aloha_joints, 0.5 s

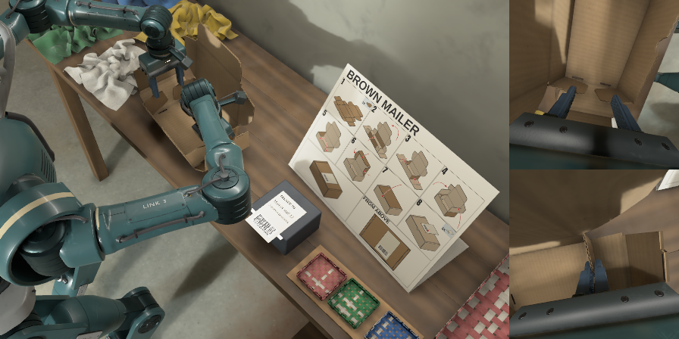R joints 91 29 -99 94 -103 77 -107, 521 -108 41, 23 -2 -97, -9 -100 0, 5. L joints 89 24 -89 80 90 -91 -41, 524 104 80, -1 0 -100, -99 11 1, 64. Torso joints 313. Base. Camera 8 -779 1094, 40 43 -81, 73 -68 0
[1.561, 0.427, -1.560, 1.394, 1.568, -1.583, -0.713, 0.59, 1.586, 0.512, -1.736, 1.644, -1.797, 1.337, -1.872, 0.04, 0.313, 0.000, 0.000, 0.000]

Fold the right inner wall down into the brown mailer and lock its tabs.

[1.531, 0.425, -1.576, 1.404, 1.537, -1.540, -0.692, 0.44, 1.579, 0.506, -1.736, 1.630, -1.781, 1.340, -1.885, 0.22, 0.312, 0.000, 0.000, 0.000]
